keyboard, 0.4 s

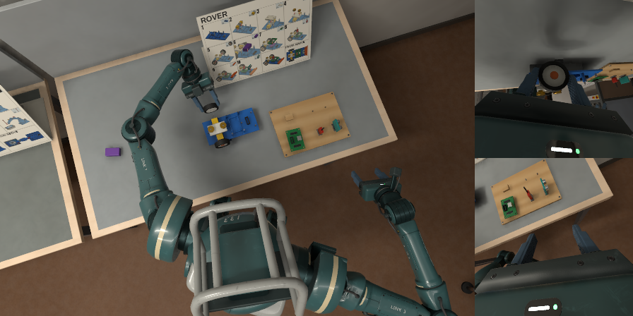R 439 1038 127, -8 79 60, 99 0 13, 71. L -104 1137 405, 39 75 -54, 92 -27 29, 57. Base. Camera 2008, 0 99 17, 100 0 0

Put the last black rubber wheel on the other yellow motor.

L> d3 f9 s3 k1 x10
